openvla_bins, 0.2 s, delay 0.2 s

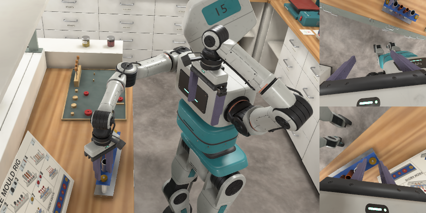R -214 252 1388, -7 80 60, -68 40 -62, 43. L 141 9 1201, -7 80 60, -47 -56 69, 128. Base. Camera 1169, 7 -80 -60

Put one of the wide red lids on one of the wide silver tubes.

116 104 143 130 106 112 87 128 128 128 128 128 128 255 128 128 128
